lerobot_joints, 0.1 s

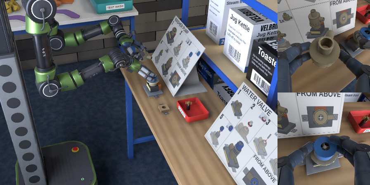R joints -7 -9 115 25 -54 76, 583 -173 946, 78 -25 -57, -18 -97 18, 34, tips 0 -27 145, 12 19 145, -12 29 147. L joints -9 4 104 59 -84 49, 584 -5 977, 65 -48 -59, -59 -81 0, 48, tips 0 34 145, 12 -31 146, -12 -31 146. Torso joints 667. Base. Camera 54 -1584 1904, 25 78 -58, 95 -31 -1
{"right_j1.pos": -6.6, "right_j2.pos": -9.4, "right_j3.pos": 114.7, "right_j4.pos": 25.0, "right_j5.pos": -54.2, "right_j6.pos": 76.3, "right_grip.pos": 27, "right_thumb_x.pos": 0.0, "right_thumb_y.pos": -26.8, "right_thumb_z.pos": 144.8, "right_index_x.pos": 11.5, "right_index_y.pos": 18.9, "right_index_z.pos": 144.7, "right_middle_x.pos": -11.5, "right_middle_y.pos": 29.4, "right_middle_z.pos": 146.8, "left_j1.pos": -8.9, "left_j2.pos": 4.4, "left_j3.pos": 103.8, "left_j4.pos": 59.3, "left_j5.pos": -84.0, "left_j6.pos": 48.7, "left_grip.pos": 38, "left_thumb_x.pos": 0.0, "left_thumb_y.pos": 33.8, "left_thumb_z.pos": 145.1, "left_index_x.pos": 11.5, "left_index_y.pos": -31.2, "left_index_z.pos": 145.7, "left_middle_x.pos": -11.5, "left_middle_y.pos": -31.1, "left_middle_z.pos": 145.8, "t1.pos": 667.4, "forward.pos": 0.0, "left.pos": 0.0, "turn_left.pos": 0.0}

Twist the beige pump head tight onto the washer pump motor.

{"right_j1.pos": -6.5, "right_j2.pos": -9.4, "right_j3.pos": 114.6, "right_j4.pos": 25.1, "right_j5.pos": -54.1, "right_j6.pos": 76.3, "right_grip.pos": 27, "right_thumb_x.pos": 0.0, "right_thumb_y.pos": -27.9, "right_thumb_z.pos": 144.8, "right_index_x.pos": 11.5, "right_index_y.pos": 19.8, "right_index_z.pos": 144.7, "right_middle_x.pos": -11.5, "right_middle_y.pos": 30.0, "right_middle_z.pos": 146.8, "left_j1.pos": -8.9, "left_j2.pos": 4.4, "left_j3.pos": 103.8, "left_j4.pos": 59.3, "left_j5.pos": -84.0, "left_j6.pos": 48.7, "left_grip.pos": 26, "left_thumb_x.pos": 0.0, "left_thumb_y.pos": 1.5, "left_thumb_z.pos": 134.8, "left_index_x.pos": 11.5, "left_index_y.pos": -4.5, "left_index_z.pos": 137.0, "left_middle_x.pos": -11.5, "left_middle_y.pos": -5.4, "left_middle_z.pos": 137.4, "t1.pos": 667.3, "forward.pos": 0.0, "left.pos": 0.1, "turn_left.pos": 0.0}
